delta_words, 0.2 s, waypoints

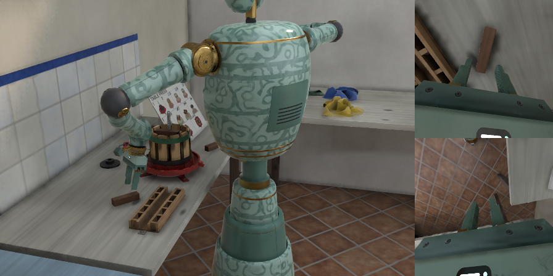R 280 492 2130, 0 100 1, -96 0 29, 23. L -304 754 1526, -20 97 -14, -55 0 83, 48. Base. Camera 821, -1 35 94, 100 2 0

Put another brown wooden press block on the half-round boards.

R right 0 L down 1 tipaway 0 B500500500
